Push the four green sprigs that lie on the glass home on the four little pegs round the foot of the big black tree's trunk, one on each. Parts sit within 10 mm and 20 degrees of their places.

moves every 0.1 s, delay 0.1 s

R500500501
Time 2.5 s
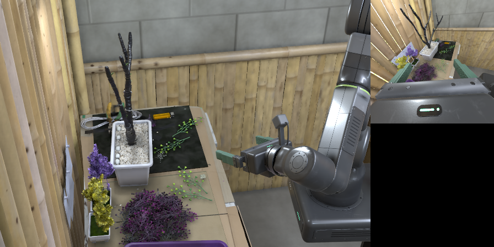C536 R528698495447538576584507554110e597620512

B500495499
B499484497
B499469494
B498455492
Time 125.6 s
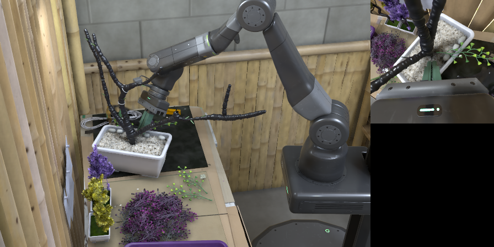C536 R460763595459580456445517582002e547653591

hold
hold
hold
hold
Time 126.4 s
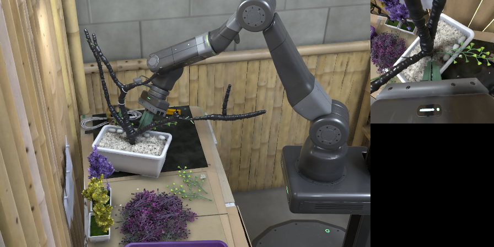C536 R460763595459580456445517582002e547653591

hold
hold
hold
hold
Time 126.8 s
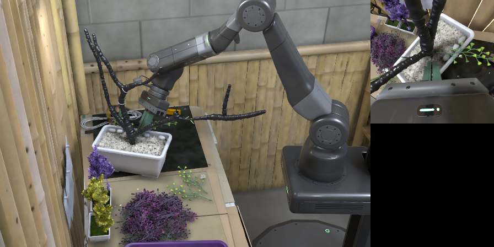C536 R460763595459580456445517582002e547653591

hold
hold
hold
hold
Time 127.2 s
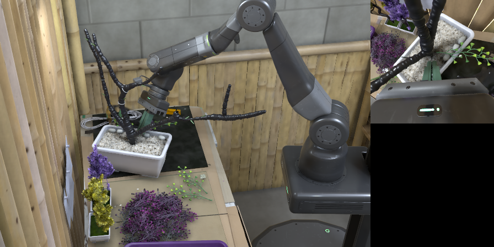C536 R460763595459580456445517582002e547653591

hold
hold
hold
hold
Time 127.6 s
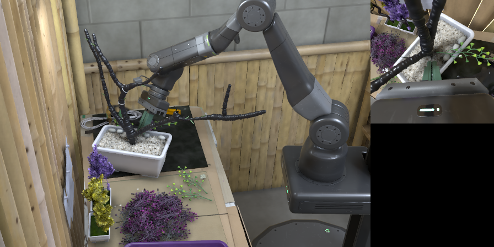C536 R460763595459580456445517582002e547653591

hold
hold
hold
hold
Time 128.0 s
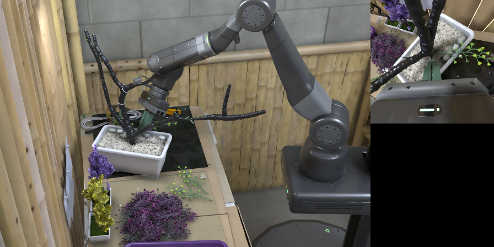C536 R460763595459580456445517582002e547653591

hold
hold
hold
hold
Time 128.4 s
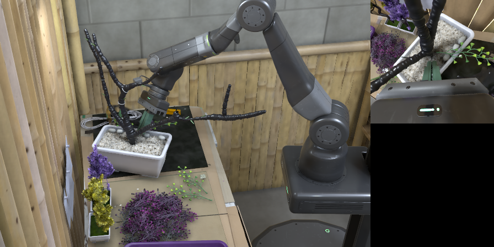C536 R460763595459580456445517582002e547653591

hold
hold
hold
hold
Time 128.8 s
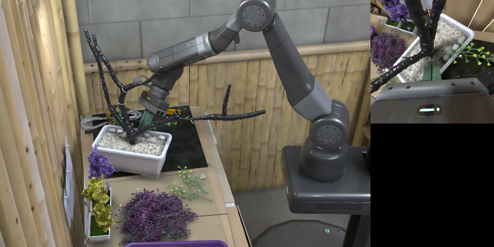C536 R460763595459580456445517582002e547653591

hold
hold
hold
R499500498
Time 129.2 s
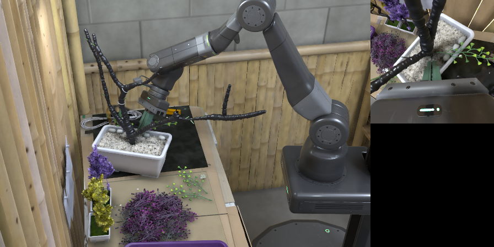C536 R460763595459580456445517582002e547653591

R498500497
R498500497
R499500498
R499500498
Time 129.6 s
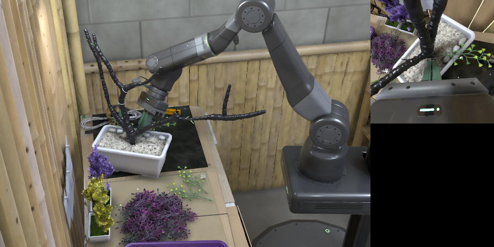C536 R459764594459580456445517582002e546653591

R499499498
R499499497
R498500497
R497500496
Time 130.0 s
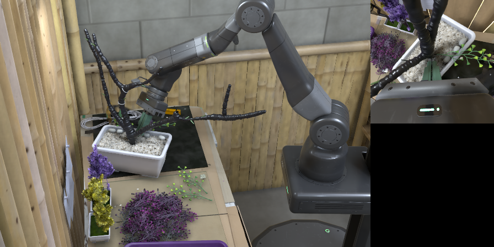C536 R458764594460581457445517582002e546653591

R496500494
R495500493
R495501493
R497501495
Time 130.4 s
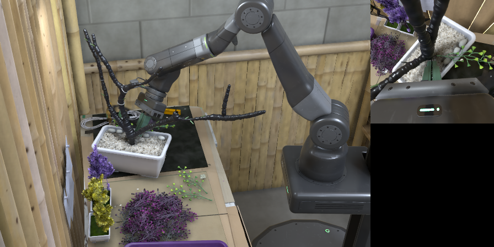C536 R457764593459580457445516582002e545654590

hold
hold
hold
R500501497
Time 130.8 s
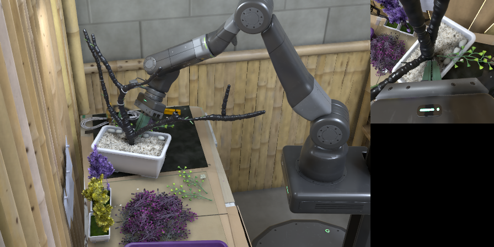C536 R457764592460581457445516582002e545654590

R502500499
R503500500
R504499501
hold
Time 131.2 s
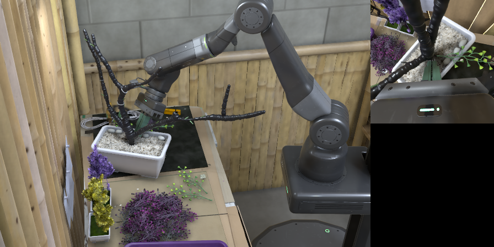C536 R457764592459580456445516582002e545654590

hold
hold
hold
hold
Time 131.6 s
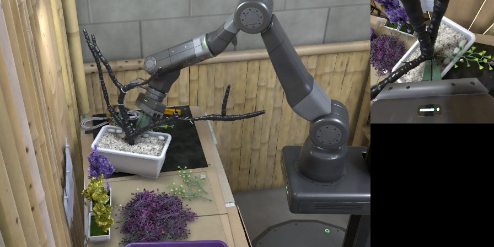C536 R457764592459580456445516582002e545653590

hold
hold
hold
hold
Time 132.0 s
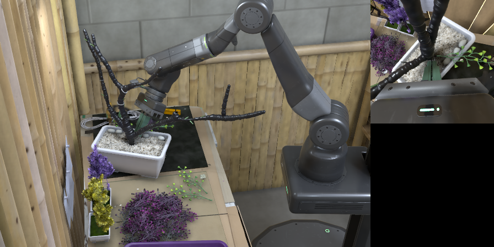C536 R457764592459580456445516582002e545653591

hold
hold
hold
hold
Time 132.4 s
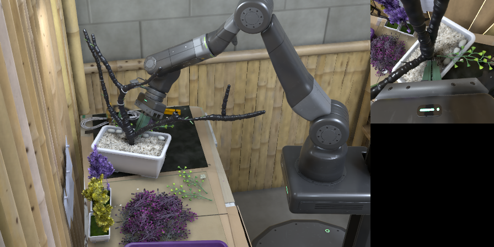C536 R457764592459580456445516582002e545653591

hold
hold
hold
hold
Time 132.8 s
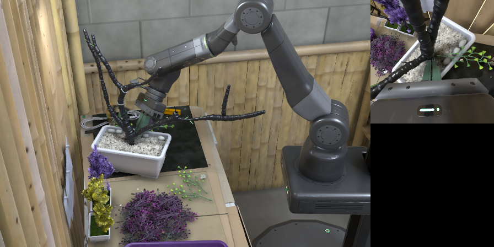C536 R457764592459580456445516582002e545653591

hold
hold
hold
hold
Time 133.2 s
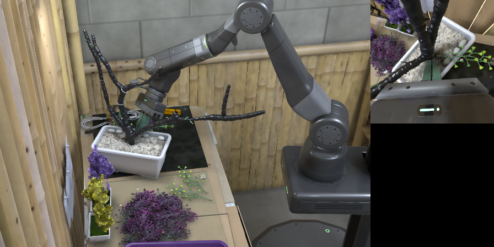C536 R457764592458580456445516582002e545653591

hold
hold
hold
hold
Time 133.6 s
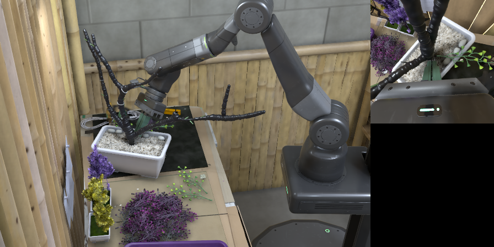C536 R457764592458580456445516582002e545653591

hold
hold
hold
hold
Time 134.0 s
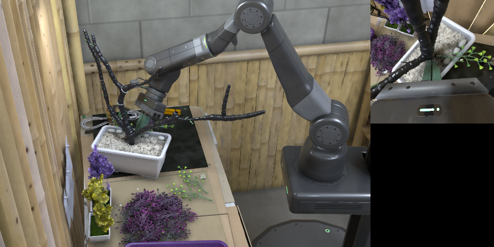C536 R457764592458580456445516582002e545653591

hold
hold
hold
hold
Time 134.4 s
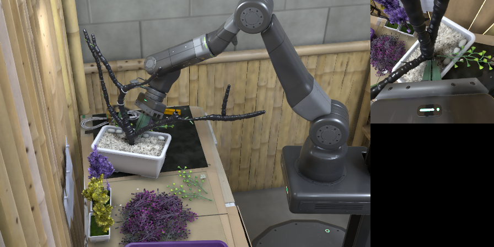C536 R457764592458580456445516582002e545653591

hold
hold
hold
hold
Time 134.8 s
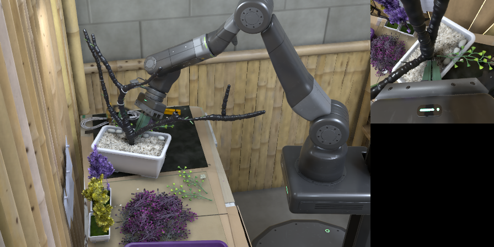C536 R457764592458580456445516582002e545653591

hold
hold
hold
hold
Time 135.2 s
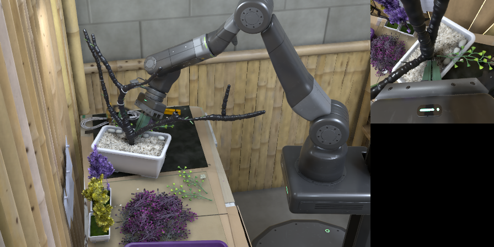C536 R457764592458580456445516582002e545653591

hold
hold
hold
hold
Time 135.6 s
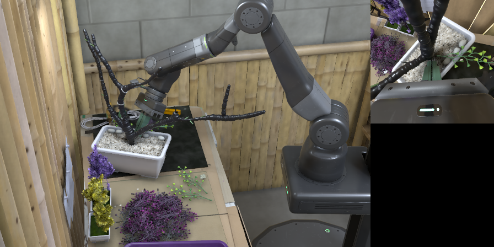C536 R457764592458580456445516582002e545653591

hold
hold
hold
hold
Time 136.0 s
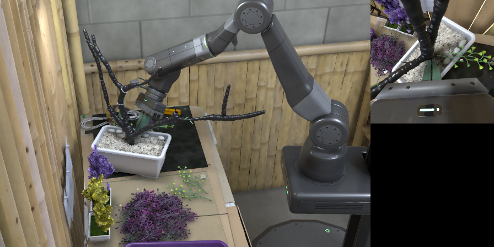C536 R457764592458580456445516582002e545653591

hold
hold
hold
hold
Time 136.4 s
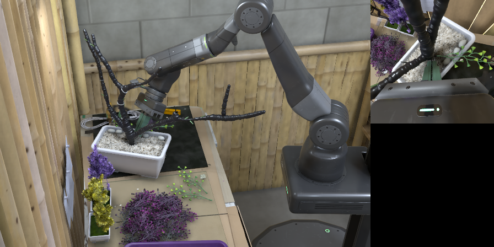C536 R457764592458580456445516582002e545653591

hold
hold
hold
R503500500
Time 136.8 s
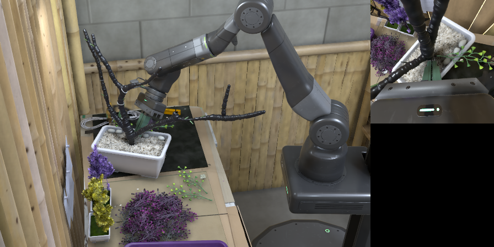C536 R457764592458580456445516582002e545653591

R502500499500500499511
hold
hold
hold
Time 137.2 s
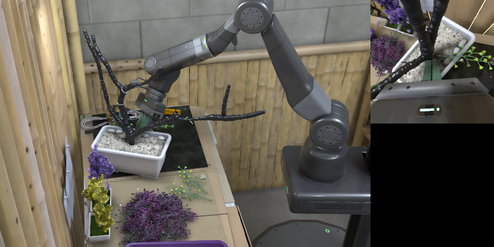C536 R457764592459580456445516582002e545654590

hold
hold
R501497501
R505486504
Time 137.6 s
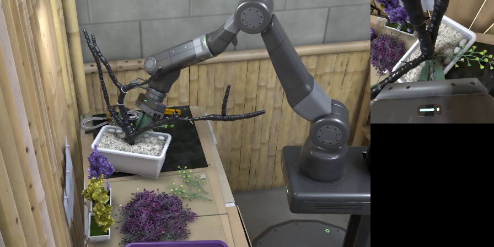C536 R457764592459580456445517582013e545654590

R509474508501500501529
R512463511501499501500
R512457511502496500500
R510456509509489500500
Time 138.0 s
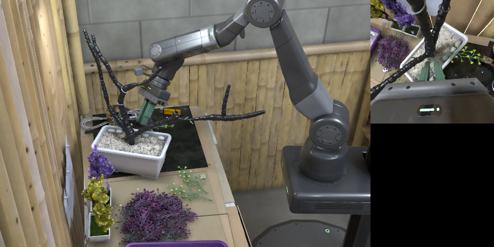C536 R461752596459580457444515581013e552649590

R508460506515481500500
R506467502518477500500
R504473501519477500500
R503475501520477500500
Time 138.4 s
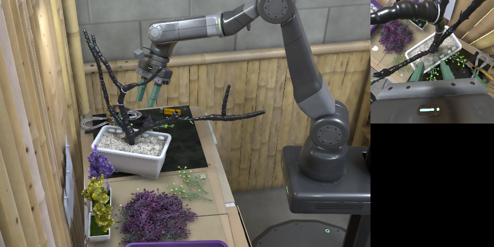C536 R464736599470589466423499564042e560644587

R502475501520477500500
R501476500520478500500
R501476500520478499500
R501476500519478498500
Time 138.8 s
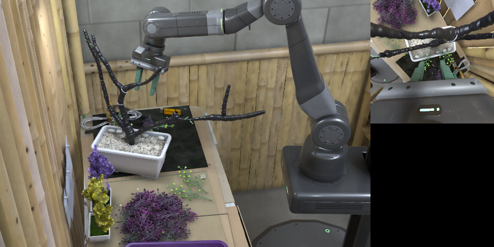C536 R464725599479597486406484531042e562643582

R500475500519478498500
R499476499520478498500
R499477498520478498500
R499479496519478496500
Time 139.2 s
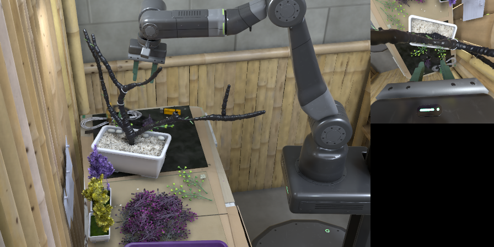C536 R464714599483598509402484493042e563642577

R498479495519477496500
R497481493518477495500
R497482491517477494500
R497485490517477492500
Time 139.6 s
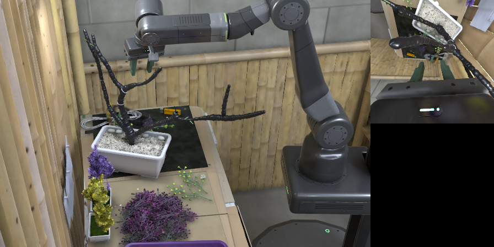C536 R462706596483594531410498456042e564642572

R497487489517477491500
R496490487516477490500
R497492486515478489500
R497494486515478487500
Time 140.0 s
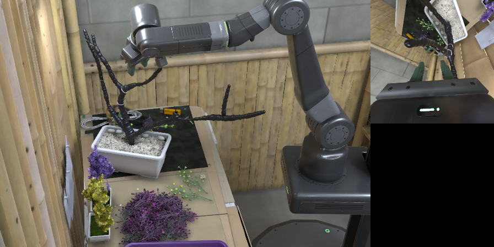C536 R461701592483587545429521433042e562643567

R498496485514478486500
R498499485514479485500
R499501486514480484500
R499503486514481483500
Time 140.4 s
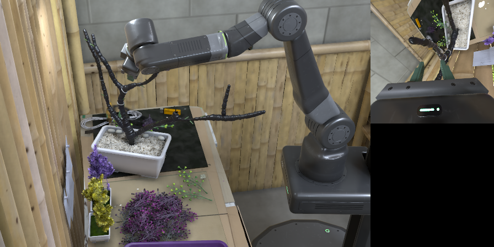C536 R459699585483580558462549422042e559645562

R499504486514481482500
R500506488513482481500
R500508491513483480500
R499513499512485482500
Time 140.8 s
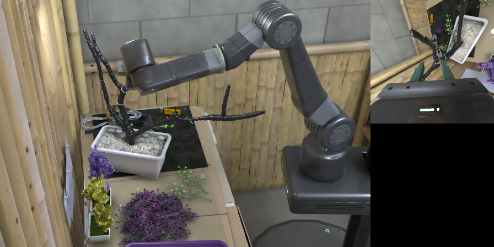C536 R458702578486569571506572431042e555648557

R498518507510487485500
R497520517506492491500
R497520523
R497516522
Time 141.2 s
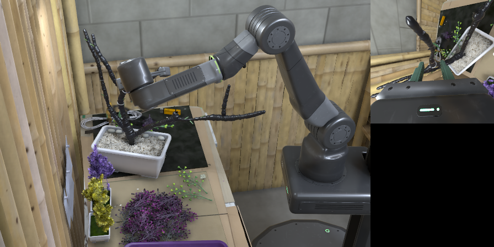C536 R457710583487563577531576443042e551651556

R498511516
R500506508
hold
hold
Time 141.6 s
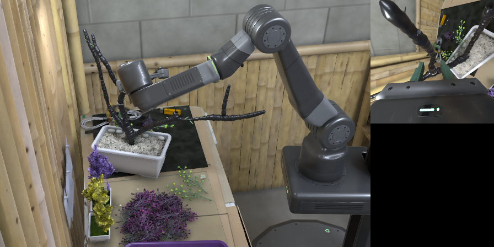C536 R456715588487563577530576443042e549651558

hold
hold
hold
hold
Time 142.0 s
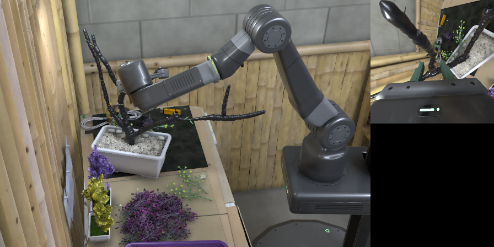C536 R456715588487563577530576443042e550651558

hold
hold
hold
hold
